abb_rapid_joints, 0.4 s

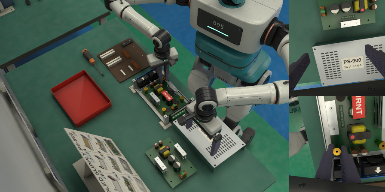R joints 95 47 -101 134 -92 83 -152, 312 -158 49, 0 0 -100, 86 -51 0, 16. L joints 111 34 -105 84 -72 89 -147, 519 191 167, 0 0 -100, -26 -97 0, 128. Torso joints 306. Base. Camera 1035 475 1267, -40 -43 -81, -65 75 -8
T_ROB_R: MoveAbsJ [95.4,46.7,-100.9,134.0,-92.3,82.5,-152.1], vmax, fine, tool0;
T_ROB_R: g_MoveTo 16.3;
T_ROB_L: MoveAbsJ [111.4,34.1,-105.1,83.9,-72.3,89.2,-147.5], vmax, fine, tool0;
T_ROB_L: g_MoveTo 128.0;
Set_torso [306.2];
Set_base [0.0,0.0,0.0];

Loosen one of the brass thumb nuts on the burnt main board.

T_ROB_R: MoveAbsJ [95.0,46.8,-100.3,134.0,-92.1,83.0,-97.3], vmax, fine, tool0;
T_ROB_R: g_MoveTo 31.3;
T_ROB_L: MoveAbsJ [111.6,34.1,-105.1,83.9,-72.3,89.3,-147.5], vmax, fine, tool0;
Set_torso [305.1];
